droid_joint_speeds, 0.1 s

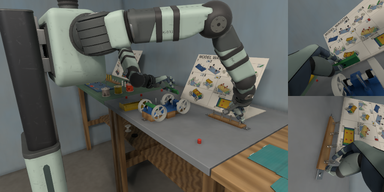R joints 102 34 12 73 -24 -8 -95, 616 -308 33, 38 -16 -91, 50 87 6, 11, tips 13 23 105, 13 56 106, 5 37 62, -9 33 55. L joints 87 12 48 114 -23 100 -55, 501 5 119, 62 -13 -77, -77 -25 -58, 24, tips 13 -37 103, 19 -55 108, 3 -94 105, -11 -94 101. Torso joints 759. Base. Camera -120 -728 374, 51 81 -28, 84 -54 -4

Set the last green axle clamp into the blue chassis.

[0.00, 0.00, 0.00, 0.00, 0.00, 0.00, 0.00, 0.87, 0.000, 0.000, 0.000, 0.000, 0.000, 0.000, 0.000, 0.000, 0.000, 0.000, 0.000, 0.000, 0.68, 0.19, -0.84, 0.01, -0.01, -0.88, 0.63, 0.88, 0.000, 0.000, 0.000, 0.000, 0.000, 0.000, 0.000, 0.000, 0.000, 0.000, 0.000, 0.000, 0.000, 0.000, 0.000, 0.00]
